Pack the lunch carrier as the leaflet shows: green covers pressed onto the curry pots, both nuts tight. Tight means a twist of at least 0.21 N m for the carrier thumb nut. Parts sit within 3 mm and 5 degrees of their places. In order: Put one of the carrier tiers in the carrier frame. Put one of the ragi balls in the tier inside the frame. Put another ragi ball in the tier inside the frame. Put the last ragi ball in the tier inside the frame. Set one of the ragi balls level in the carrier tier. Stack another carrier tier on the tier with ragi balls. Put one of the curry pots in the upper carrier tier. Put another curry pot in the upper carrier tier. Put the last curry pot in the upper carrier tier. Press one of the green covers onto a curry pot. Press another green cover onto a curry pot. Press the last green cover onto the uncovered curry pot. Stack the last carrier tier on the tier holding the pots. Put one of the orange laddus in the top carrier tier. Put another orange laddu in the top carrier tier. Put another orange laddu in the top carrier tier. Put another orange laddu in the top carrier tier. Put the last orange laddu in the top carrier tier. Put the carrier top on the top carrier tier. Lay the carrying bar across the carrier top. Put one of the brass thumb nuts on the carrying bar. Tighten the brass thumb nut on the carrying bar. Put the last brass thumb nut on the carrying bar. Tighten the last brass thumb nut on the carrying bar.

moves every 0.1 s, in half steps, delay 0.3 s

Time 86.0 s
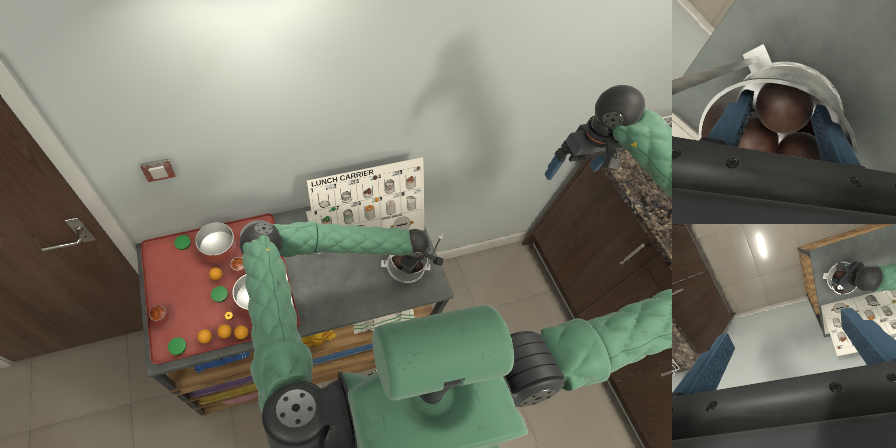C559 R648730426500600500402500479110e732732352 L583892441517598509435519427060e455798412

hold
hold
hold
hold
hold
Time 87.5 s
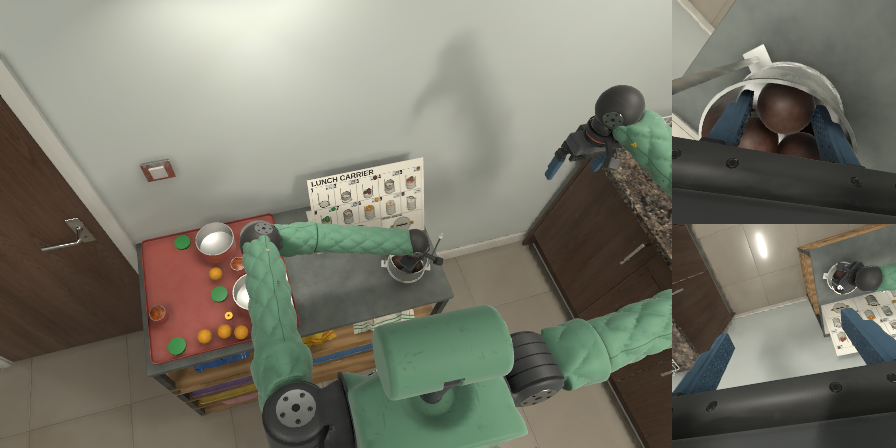C559 R648730426500600500402500479110e732732352 L583892441517598509435519427060e455798412

hold
hold
hold
hold
hold
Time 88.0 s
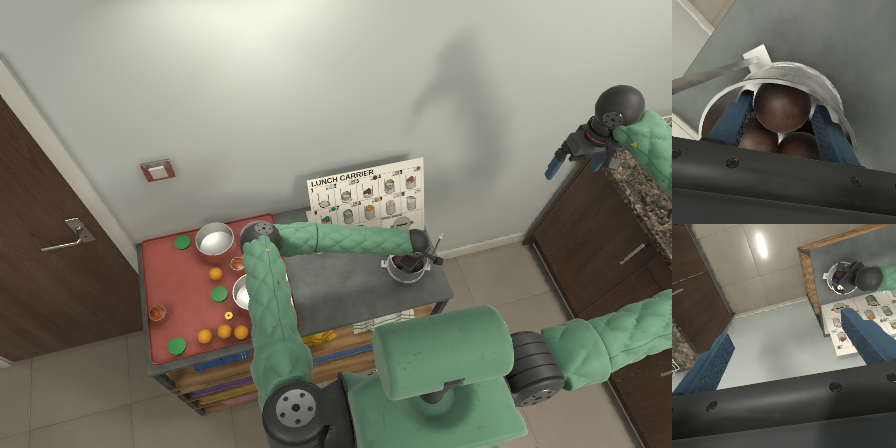C559 R648730426500600500402500479110e732732352 L583892441517598509435519427060e455798412

hold
hold
hold
hold
hold
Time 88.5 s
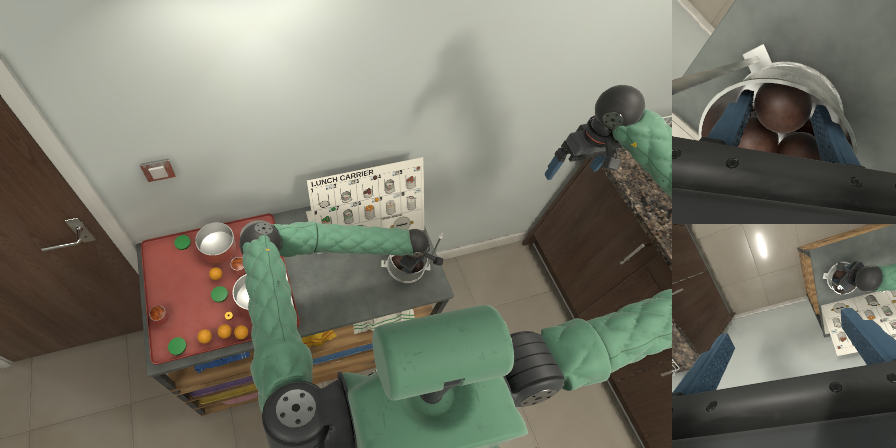C559 R648730426500600500402500479110e732732352 L583892441517598509435519427060e455798412

hold
hold
hold
hold
hold
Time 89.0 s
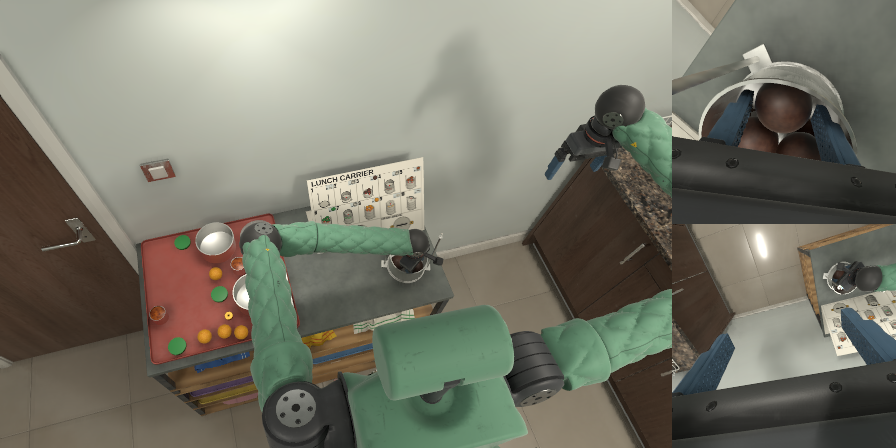C559 R648730426500600500402500479110e732732352 L583892441517598509435519427060e455798412

hold
hold
hold
hold
hold
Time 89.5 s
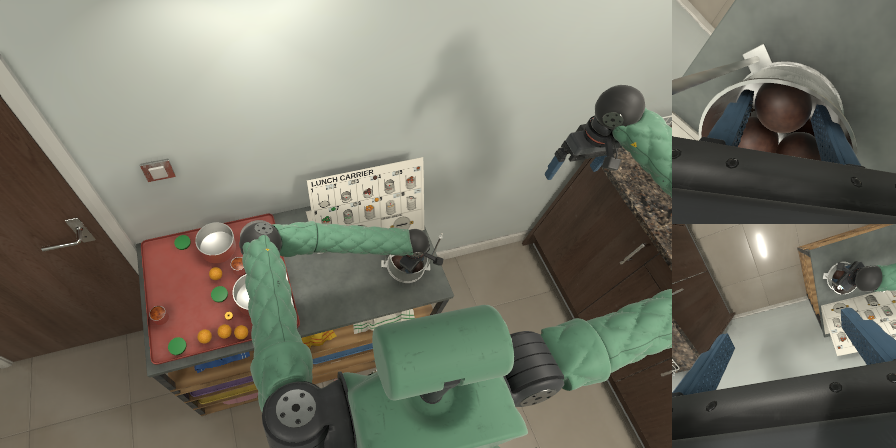C559 R648730426500600500402500479110e732732352 L583892441517598509435519427060e455798412

hold
hold
hold
hold
hold
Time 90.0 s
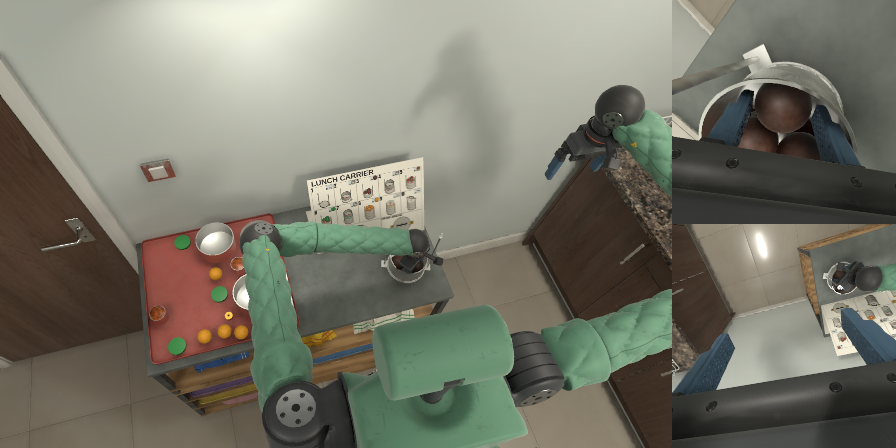C559 R648730426500600500402500479110e732732352 L583892441517598509435519427060e455798412

hold
hold
hold
hold
hold
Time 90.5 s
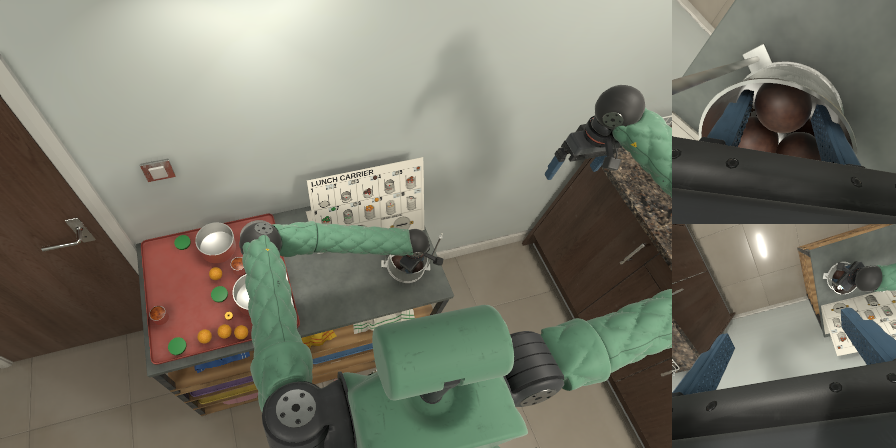C559 R648730426500600500402500479110e732732352 L583892441517598509435519427060e455798412

hold
hold
hold
hold
hold
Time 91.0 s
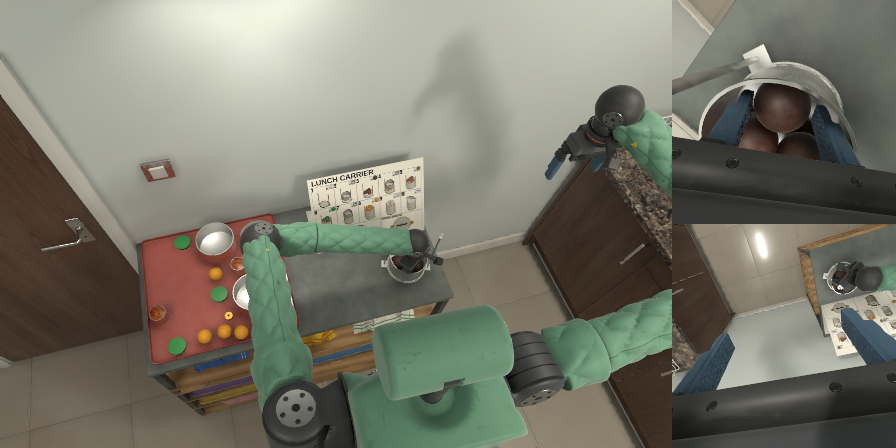C559 R648730426500600500402500479110e732732352 L583892441517598509435519427060e455798412

hold
hold
L498488498
L498476498
L498456498
L498438498e502468511
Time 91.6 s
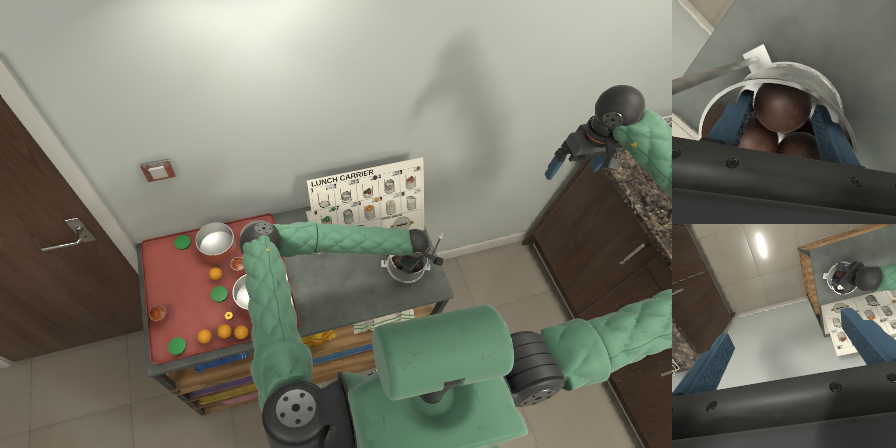C559 R648730426500600500402500479110e732732352 L583892441517598509435519427060e455798412

L498410498e499452514
L498392498e497440516
L498380498e495442513
L496380497e496442511
L492382498e492442509
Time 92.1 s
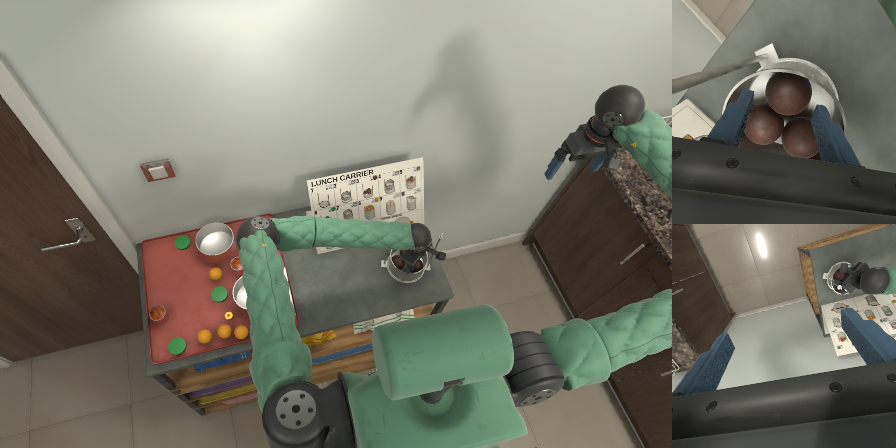C559 R648730426500600500402500479110e732732352 L583879441518598510435519427060e453791414

L484380501e486436507
L465388499500504500500e471442500
L447400500500508502500e456446493
L420426502500516502500e436456483
L400454502498526502500e418474471
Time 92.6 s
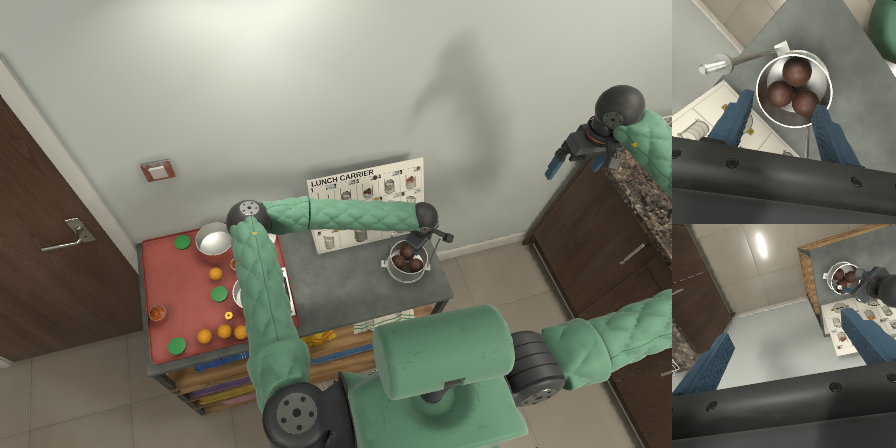C559 R648730426500600500402500479110e732732352 L582849441518598510435519427060e448774416

L385480502497532504500e411488464
L381492505499532504500e416490461
L379504503499532504500e417496457
L383504503499530504500
L383502503499530506500
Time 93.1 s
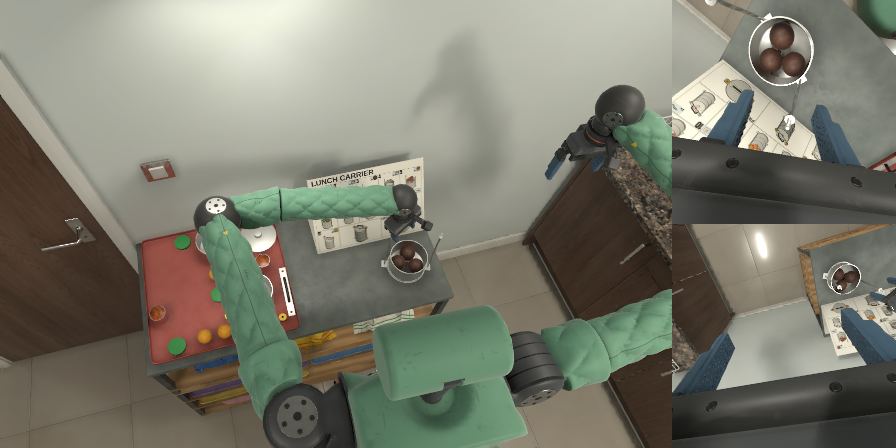C559 R648730426500600500402500479110e732732352 L561833442518598506423518439060e429763410

L383506503499532506500
L381506505499532504500e432498450
L381508505499532504500e433492448
L379506505499532504500
L381508503501530504500
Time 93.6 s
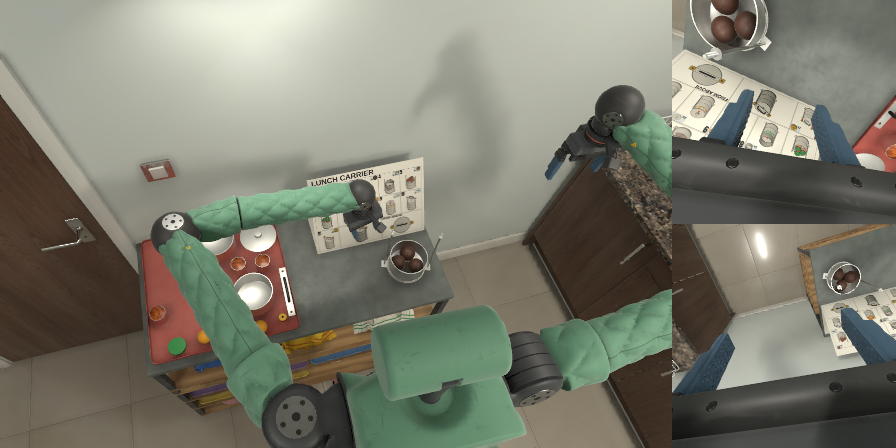C559 R648730426500600500402500479110e732733352 L531834444515599501408514463060e406762397

L381508505501530504500
L383510503501530504500e449498447
L381510505501532504500e453494448
L383510505501532504500e459494451
L385510506501532504500
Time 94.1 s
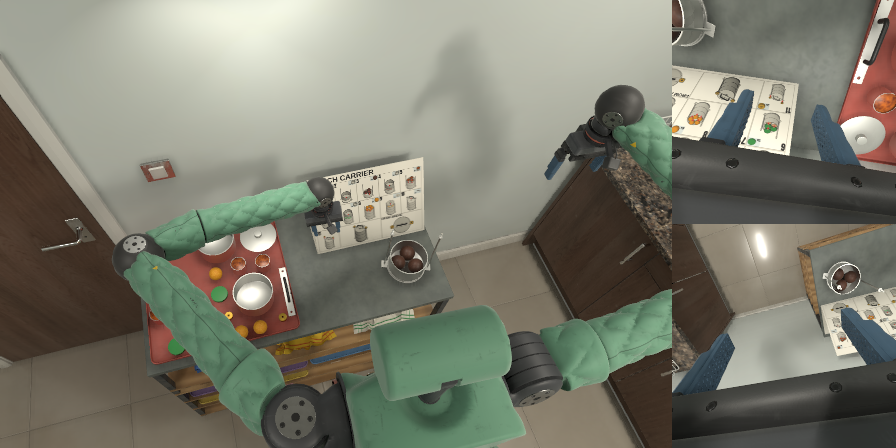C559 R648730426500600500402500479110e732733352 L501837445512599498401511490060e388761381

L383512505501530504500
L379512505501530504500
L383512505503530505500e469500453
L385512506504532503500e472498456
L385510506504532503500e477500461
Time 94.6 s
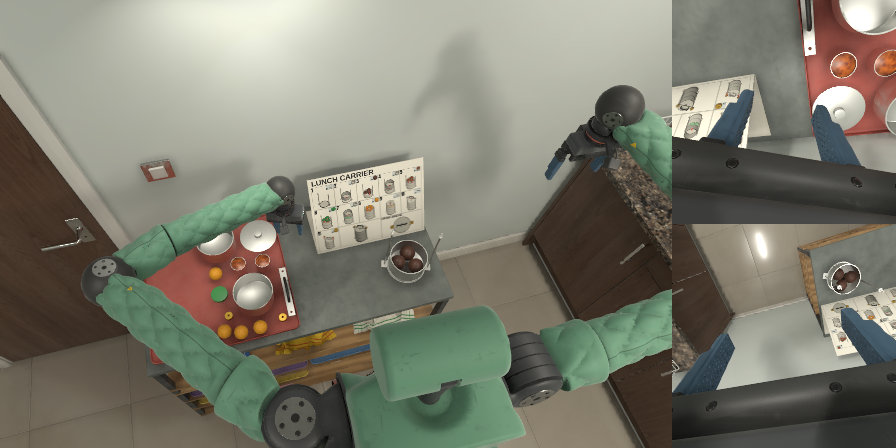C559 R648730426500600500402500479110e732733352 L474840447508600496402509516060e375760365

L383516503503530505500e478506459
L387522506503530505500e481506464
L389538504504532503500e485512471
L399554504504532503500
L416576504504530503500
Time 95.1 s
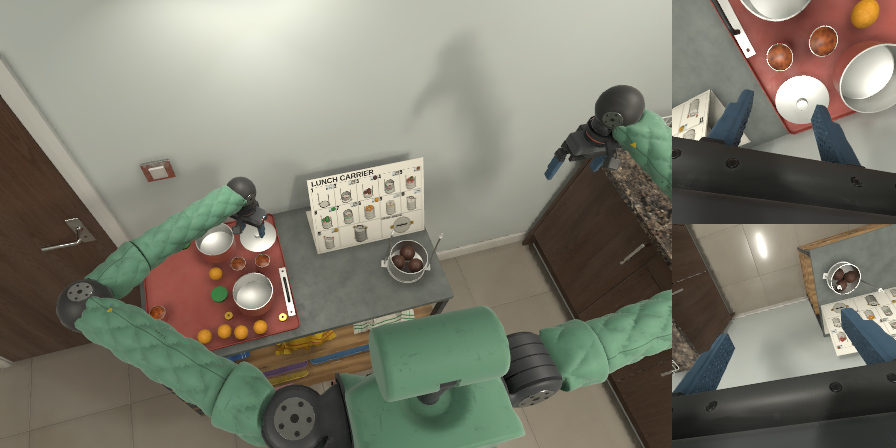C559 R648730426500600500402500479110e732733352 L441844449504600497411505544060e366760351

L438588504504530503500
L459590500504528503500e509536514
L478576500504522503500e512528521
L490556498504516501500
L496540497502510500500
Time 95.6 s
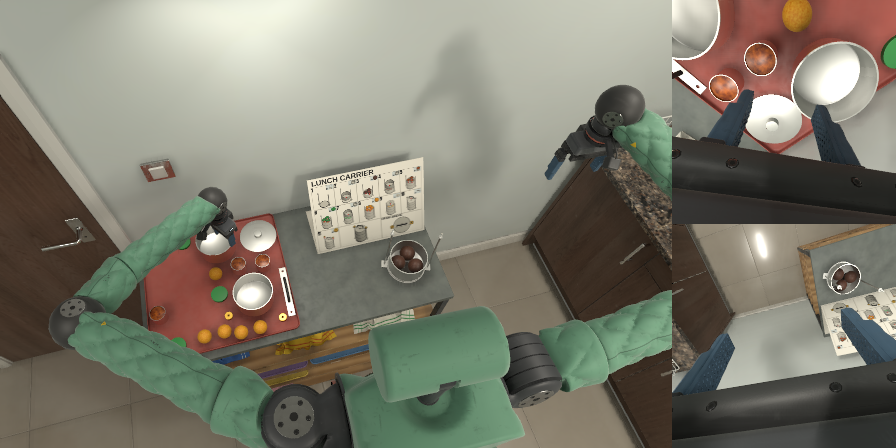C559 R648730426500600500402500479110e732734352 L417861451501600498426502568060e363765344

L500518498502506500500
L500504498
L499498496500500500500
L498498498
L500494498
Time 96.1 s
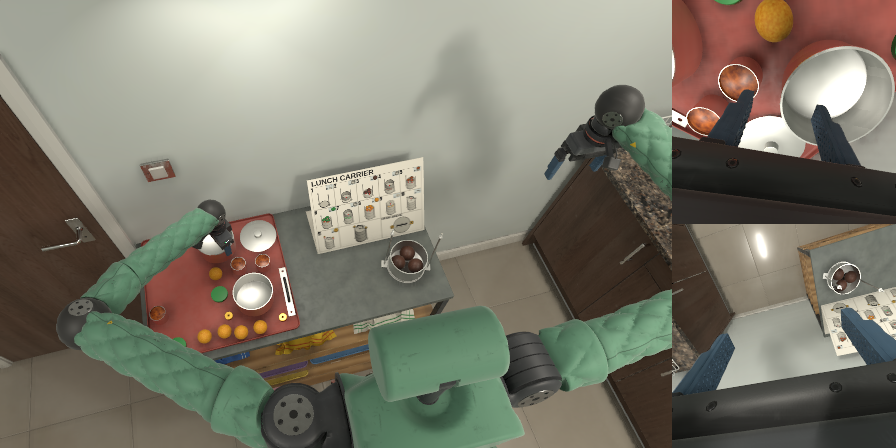C559 R648730426500600500402500479110e732734352 L414874451500600500436500577060e364770345

L500480498
L500458498
L505424497500502500500e499472504
L517396497502504502500e498462502
L540390496501506504500e502460511
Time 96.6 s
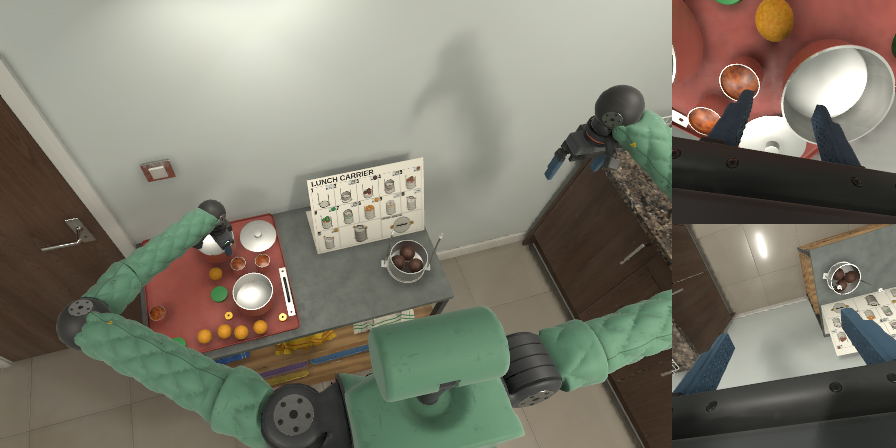C559 R648730426500600500402500479110e732734352 L414874451500600500436500577060e364770345

L560406494499508504500e509468524
L585430494499508506500e520474545
L599448495499508506500
L609468493499510506500
L611476494501510504500
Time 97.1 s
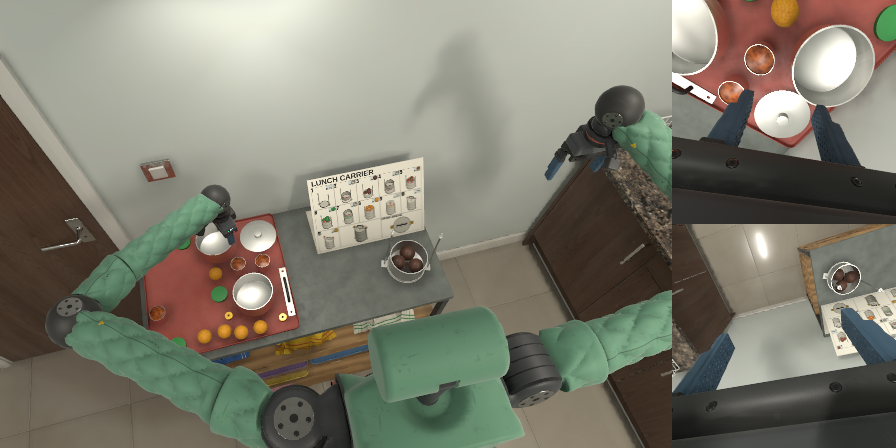C559 R648730426500600500402500479110e732734352 L422851451498600500439498579060e363761344

L616484490501510504500e546496576
L615484488501508504500e548492577
L614482490501510504500e552492578
L614486490501510504500e559502581
L615480494501510504500e565496584
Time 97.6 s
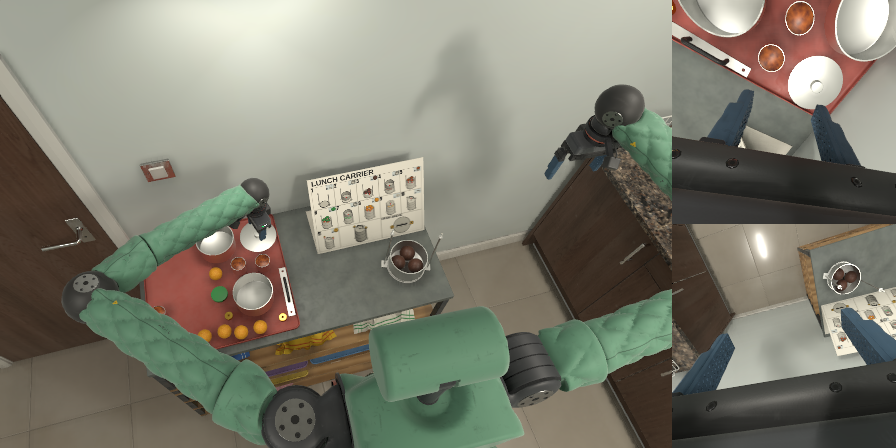C559 R648730426500600500402500479110e732734352 L447843450493600501445495584060e370758358

L611484494501508504500e568498581
L614482492501510504500e573500582
L612484492501510504500e576496578
L616484490501510504500
L614484492501508504500
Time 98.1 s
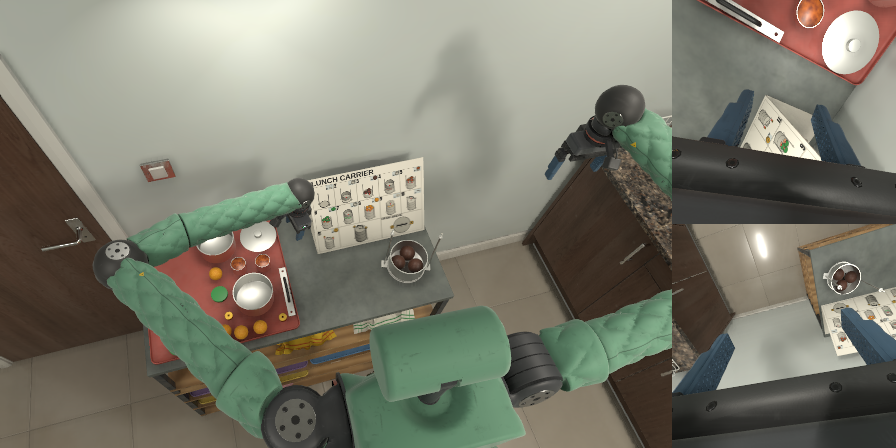C559 R648730426500600500402500479110e732733352 L480839448488599503454492588060e384755377

L616486492501510504500
L614488492503510505500e602496573
L612490492503510505500
L612488492503508505500
L614490492501510504500
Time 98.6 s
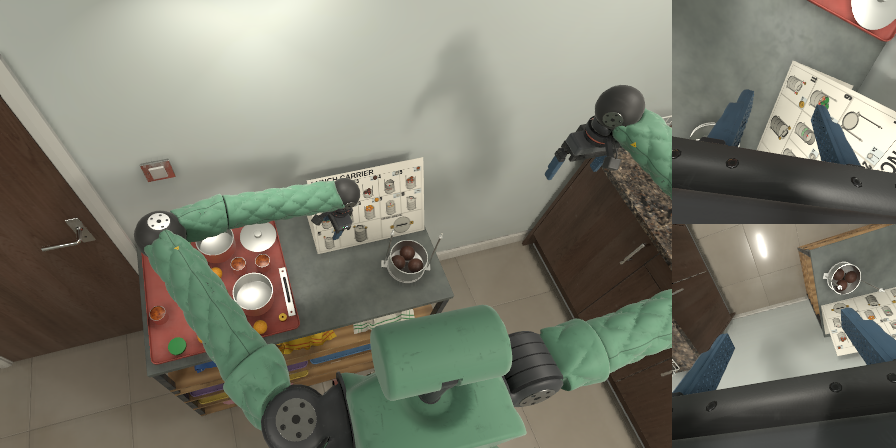C559 R648730426500600500402500479110e732733352 L510835447484599505462489592060e404754396

L614492492501510504500e611502555
Re497494505 L616494492501510504500e618502552
L612500492503510505500e617508546
L606518492504510503500e614520541
L595546492504508503500e608532532
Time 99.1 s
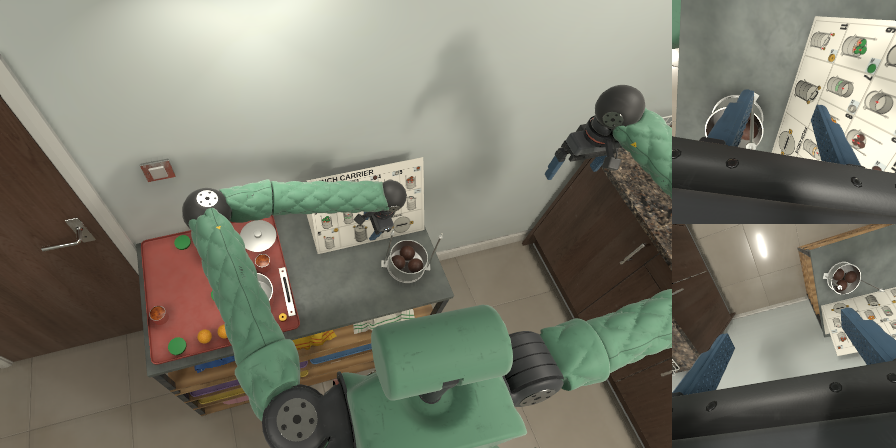C559 R648730426500600500402500479110e732733352 L540834446480598508470486595060e430753411

L575576494
L552592496502502500500
L525606497
L509612496e536572501
L501596496e527558499
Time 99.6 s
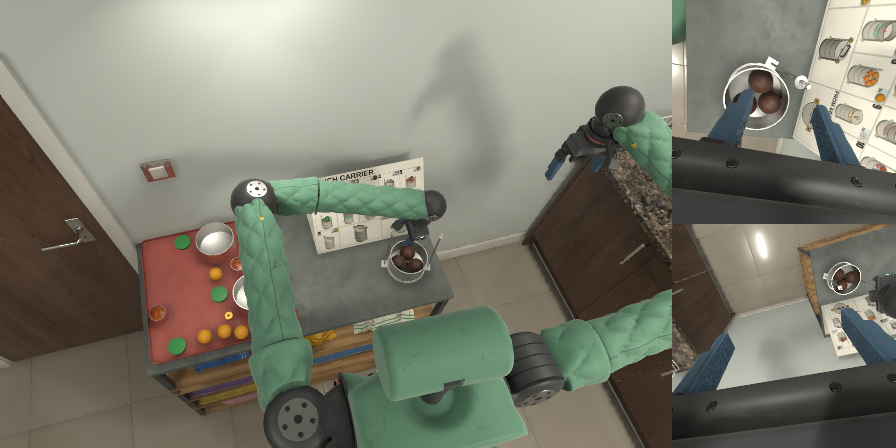C559 R649730426500600500402500479110e732733352 L566842445477597511478483596060e456758420

L501578496
L499560496
L499538496
L498516498
L498506498
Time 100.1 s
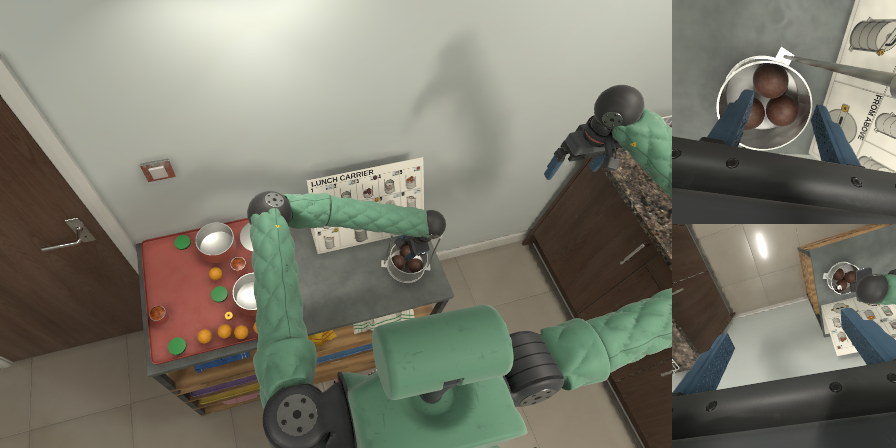C559 R648730426500600500402500479110e732732352 L569868445477597512478483596060e464773420

hold
hold
L497508495500500498500
L499522496501500494500
L499534496502500492500
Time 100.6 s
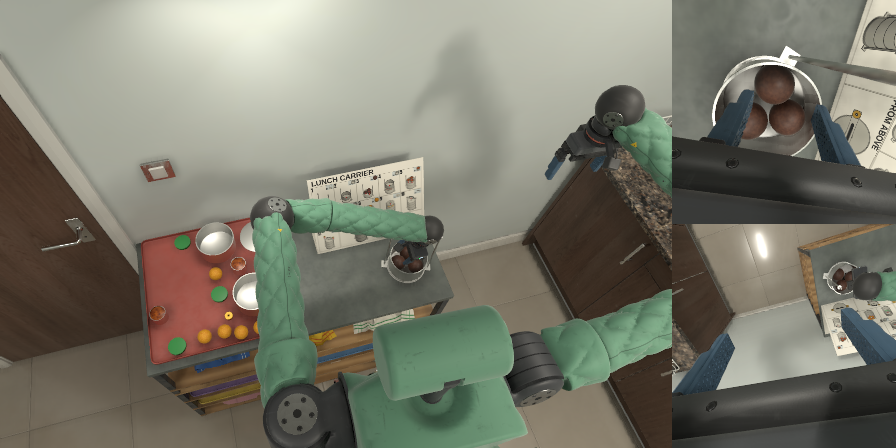C559 R648730426500600500402500479110e732732352 L570874445477597512478483596060e464777420

L499538496504500493500
L497546493e509534494
L497550495e515532495
L496544499e515530495
L494534501e511526496
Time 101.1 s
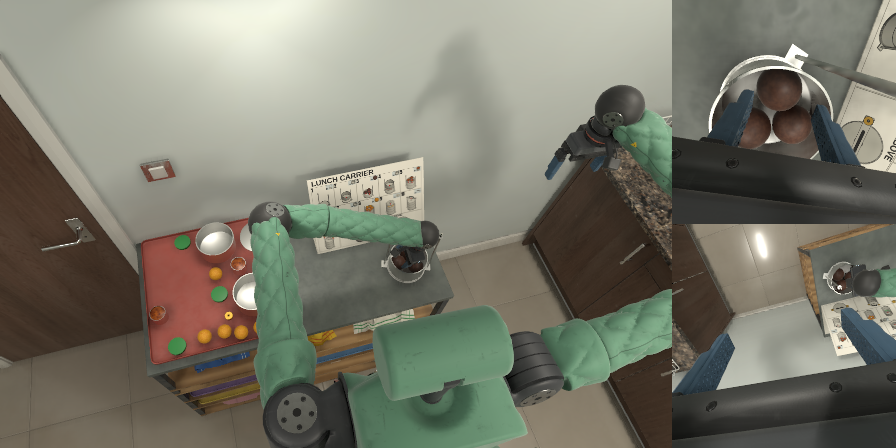C559 R648730426500600500402500479110e732732352 L570882444482597513477483596060e463782419

L494520501
L494512499
L496506497
L496502497
L498500498
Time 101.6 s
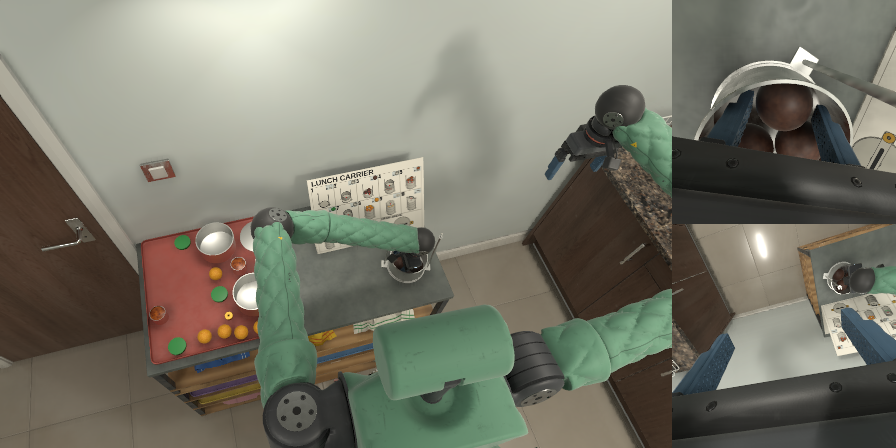C559 R648730426500600500402500479110e732732352 L569891444482597513477483596060e464787418

hold
hold
hold
L498498498500500498493
hold
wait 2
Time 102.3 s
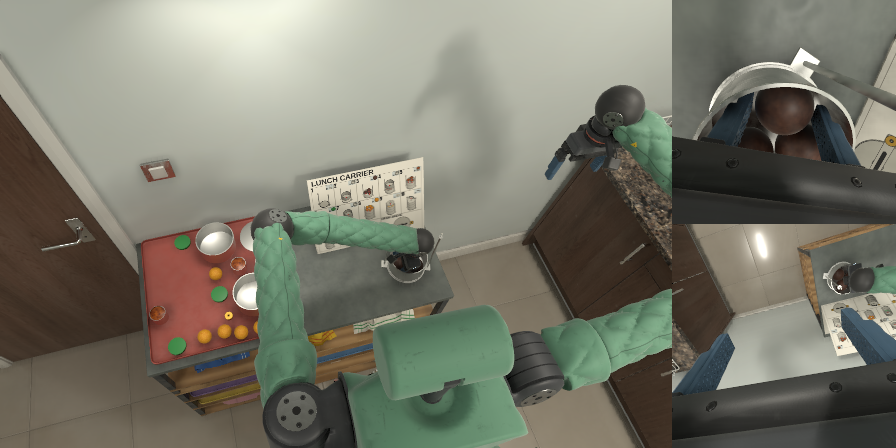C559 R648730426500600500402500479110e732732352 L568892445482597513477483596060e464788417

L498496498
L498494498502498502500
L498494498504494503500
L499494496507488504500
L499494494513482507500
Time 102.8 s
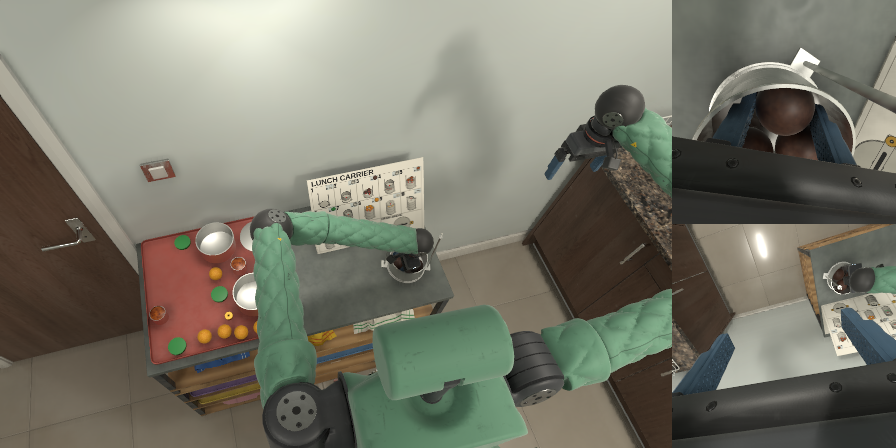C559 R648730426500600500402500479110e732732352 L568893445483598513477483596055e463788417

L499496494515478507500
L499496494515474509500
L499496494515474509500
L499496494514476511500
L499496494512478511500e542508502
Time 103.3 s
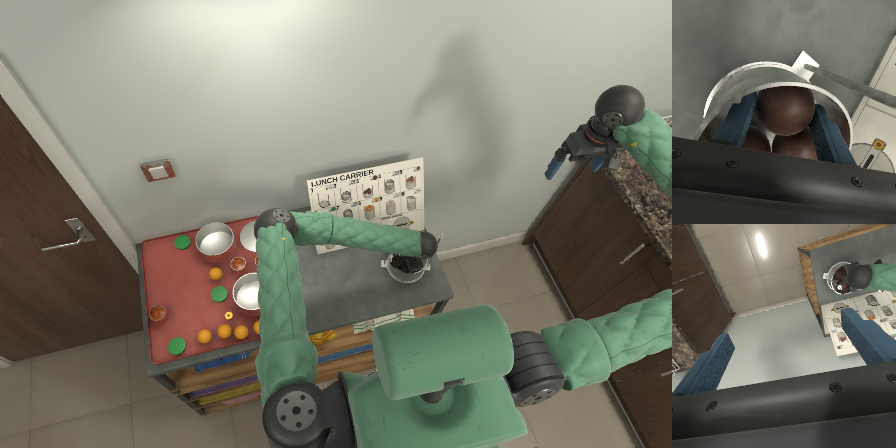C559 R648730426500600500402500479110e732732352 L568892444477595519467474591055e466788418

L499496494510480510500
L499498496509482508500
L497500495507488505500
L499498496503492505500
L498498498502496502500
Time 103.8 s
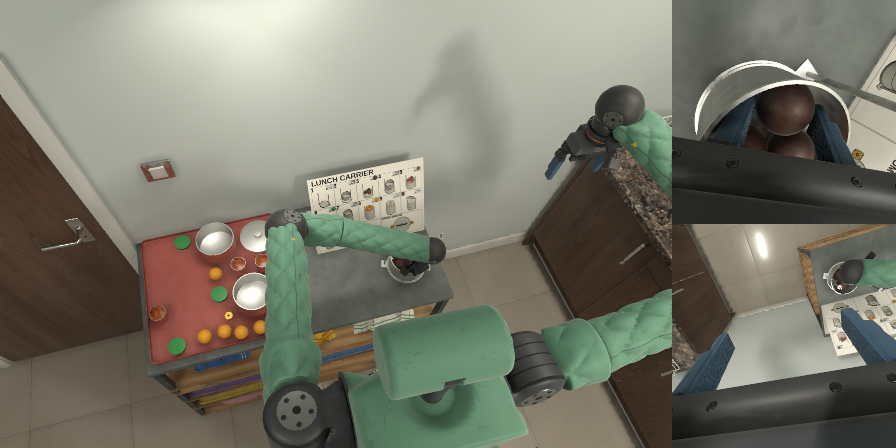C559 R648730426500600500402500479110e732732352 L569892443464590523452461578055e474789418

hold
hold
L498496498500500500506
hold
hold
L499498496
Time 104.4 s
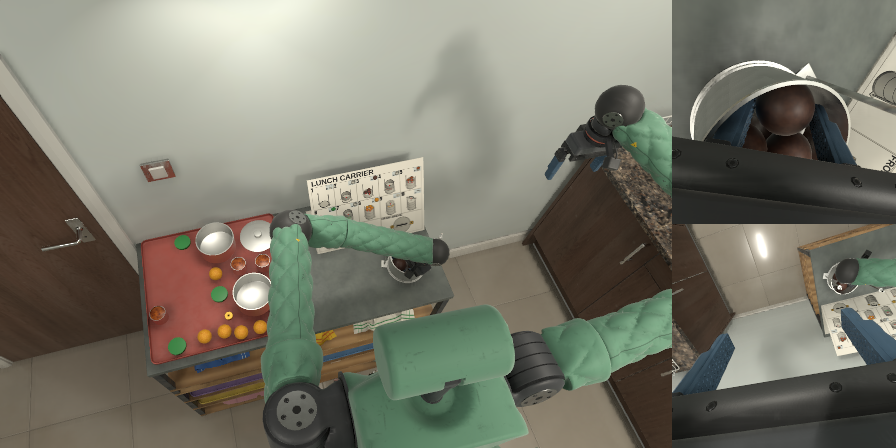C559 R648730426500600500402500479110e732732352 L569893443460589523448457574055e476791418

L499498496
hold
hold
L499498496497502495500
L501498494492504488500
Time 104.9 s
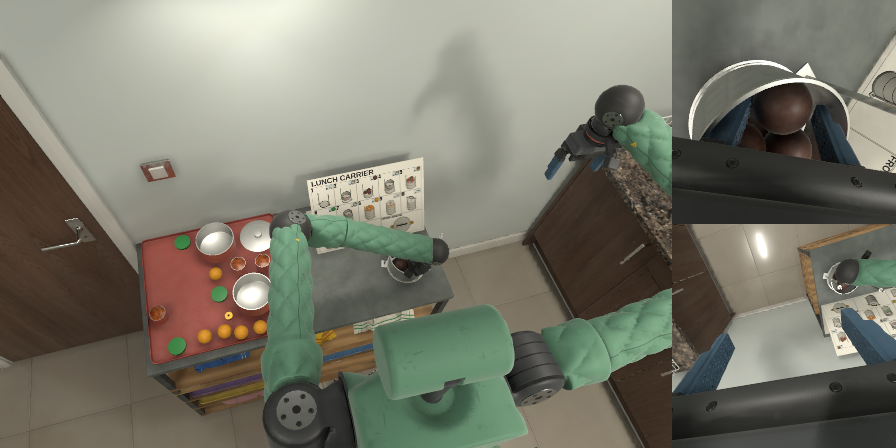C559 R648730426500600500402500479110e732732352 L568892443460589522448458574060e476791418

L501496494489504486500
L501496496489504486500
L499498496489504486500e482508496
L501498496489504486500
L503498496489504486500
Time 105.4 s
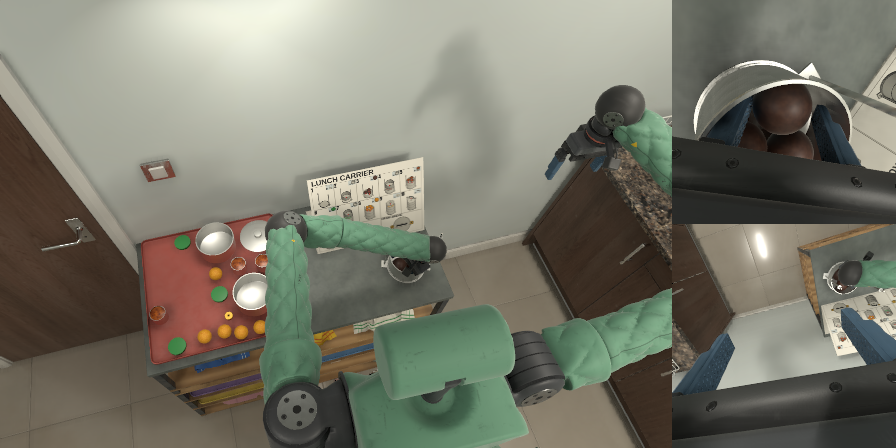C559 R648730426500600500402500479110e732732352 L569893443465592519447464577061e472792418

L501498496488504487500
hold
hold
hold
hold
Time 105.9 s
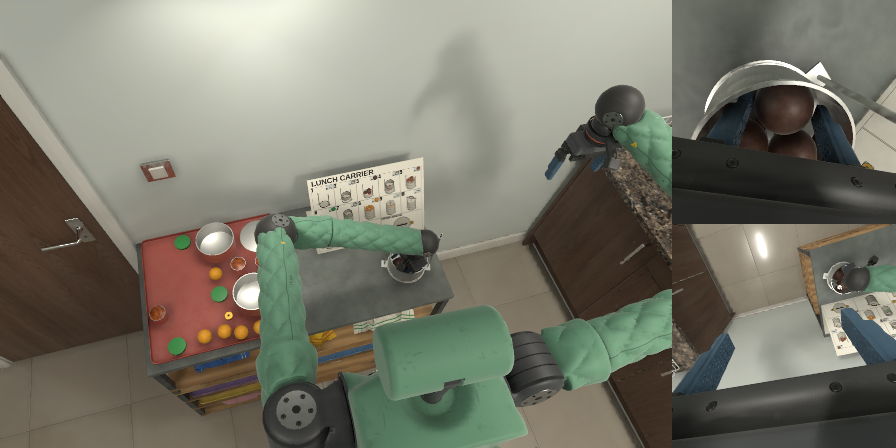C559 R648730426500600500402500479110e732732352 L569893442476597511446478581061e465793416

L501490496
L501484496498500500500
L501478496
L498474498
L498456498
L498438498
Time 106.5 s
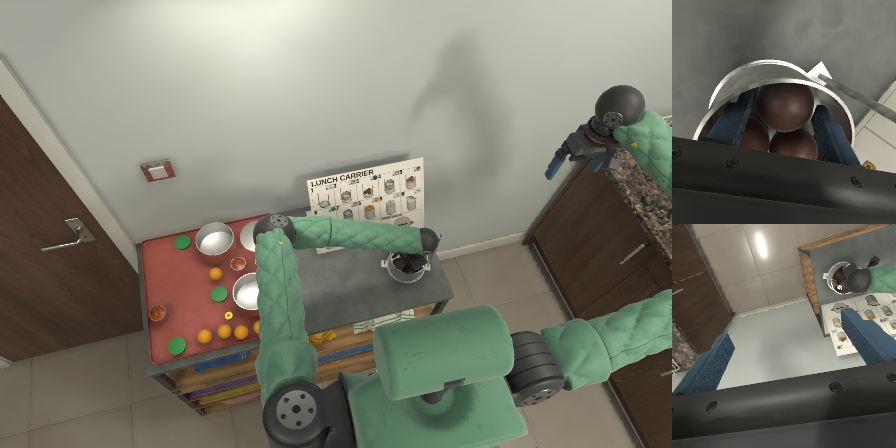C559 R648730426500600500402500479110e732732352 L570892442478597509446481582061e465793416

L498412498e498456510
L498390498e495438513
L498380498e496438511
L499382496e496442509
L498376498500500500500e496440507
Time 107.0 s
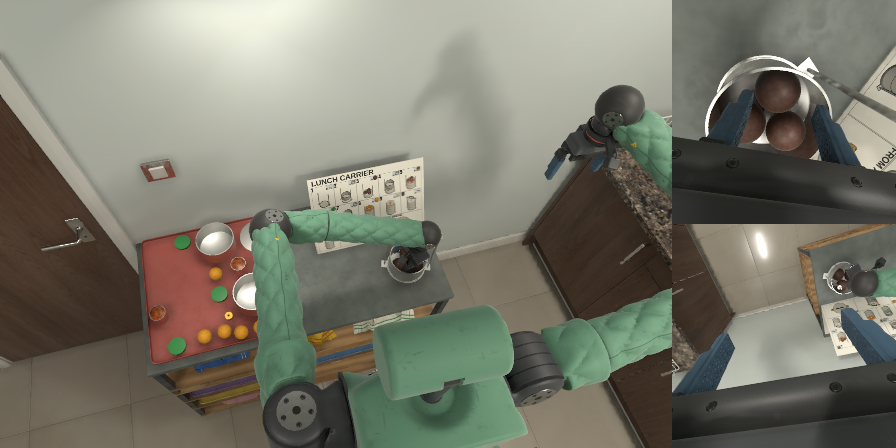C559 R648730426500600500402500479110e732732352 L570879442479597508446481582061e462786418

L496380497e496440507
L494388499e495442505
L490396498
L478426500
L460464498500502500500
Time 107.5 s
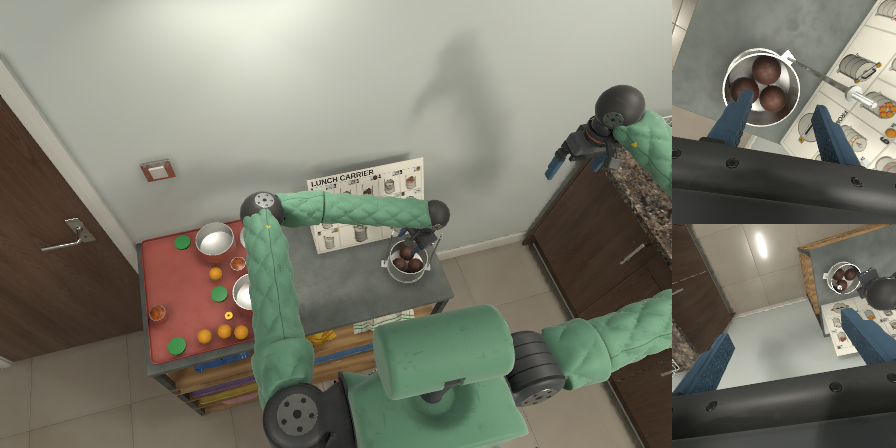C559 R648730426500600500402500479110e732732352 L570849442479597508446481582061e458769420

L427488500498506498500
L400498501499510496500
L383502503499512496500e401496466
L379504502498512498500
L382504501498512498500
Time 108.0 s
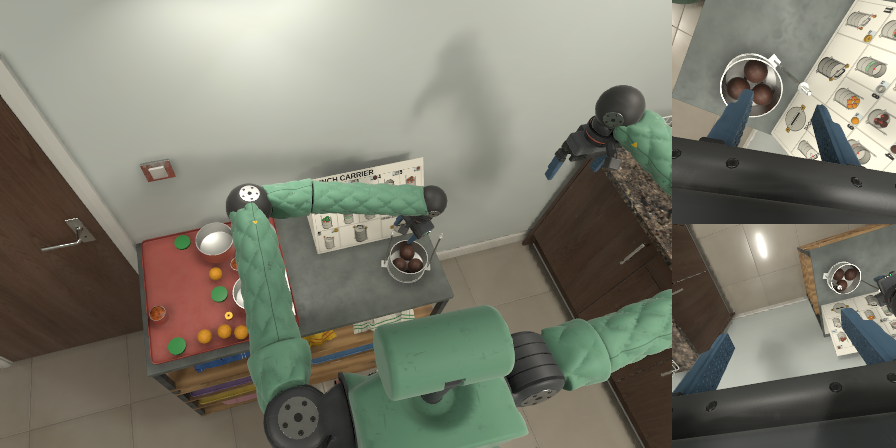C559 R648730426500600500402500479110e732732352 L561833442480598508448482583061e448760418

L384506499496512497500
L383506503497512495500e401504444
L381508503499512496500e406498441
L379508503498512498500
L380510501496512497500
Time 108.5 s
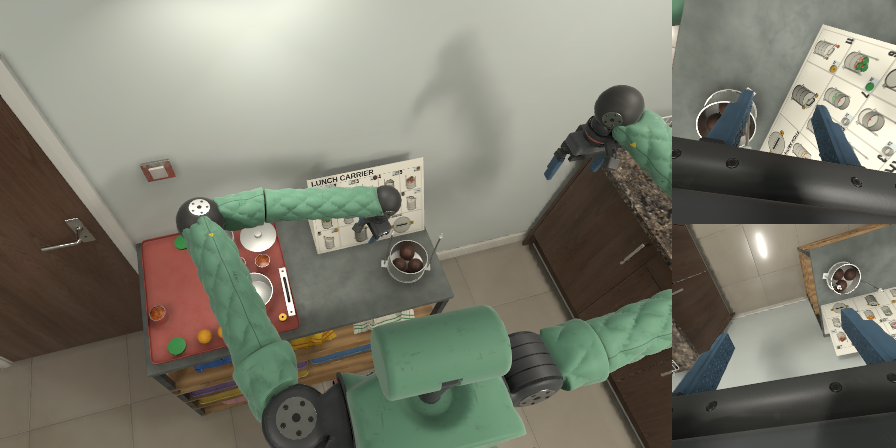C559 R648730426500600500402500479110e732733352 L534835443483598509455484588061e420760406

L382506501496512497500
L380508501498512498500e422500430
L384508501498512498500e430498431
L385508502498512498500e434500430
L383510503497512495500e441508429
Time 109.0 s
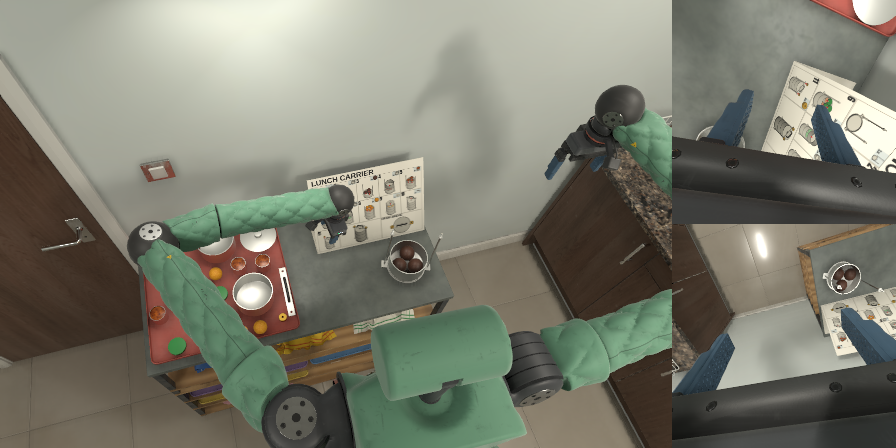C559 R648730426500600500402500479110e732733352 L504837445488599508465488593061e394759388

L381508503497512495500e443504428
L379510503496512497500e447504428
L382510501498512498500e456506434
L382508501498512498500e461504437
L382508501498512498500e463502438
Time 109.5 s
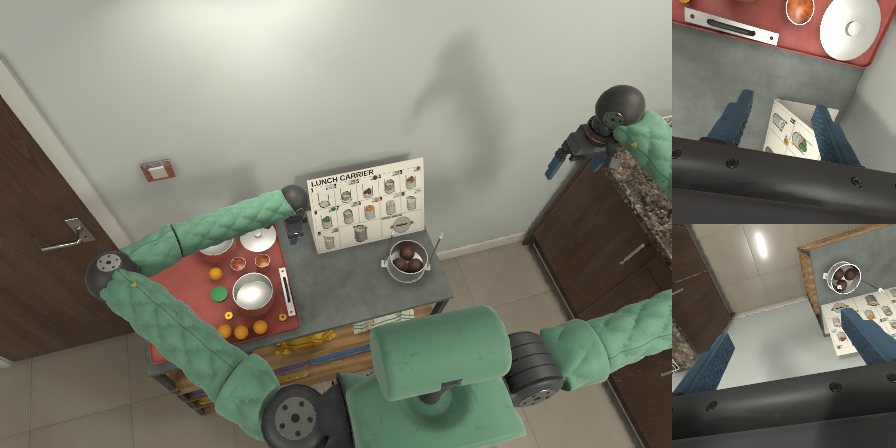C559 R648730426500600500402500479110e732733352 L471840446492599507476491597061e376759367

L384508501496512497500e470500445
L382512501496512497500e474504448
L384512501496512497500e480504457
L382520499496512497500e482512458
L392532501498512498500e486514467
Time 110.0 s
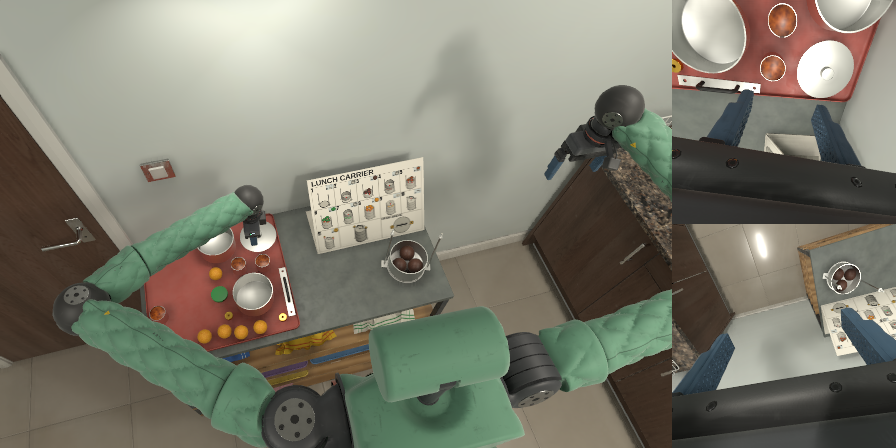C559 R648730426500600500402500479110e732734352 L444843447495600506486494599061e365759348

L400550501498512500500e493514482
L416578500496512499500
L436584502498512498500
L458588498498510498500
L476578497498508500500
